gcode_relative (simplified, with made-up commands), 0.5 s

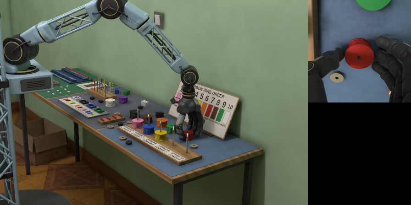R 700 -463 32, 0 0 -100, 95 31 1, 58, tips 0 -41 176, 30 39 178, 0 40 178, -30 39 178. Base. Camera -384 -2140 821, 45 84 -31, 88 -47 1

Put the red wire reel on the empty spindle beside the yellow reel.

G91 G1 X-0.3 Y0.0 Z-0.7 A0.0 B0.0 C-0.5 S31.8
M100 (thumb) 0.0 15.4 -3.9
M100 (index) 0.0 -6.6 -1.9
M100 (middle) 0.0 -7.3 -1.7
M100 (ring) 0.0 -6.6 -1.9
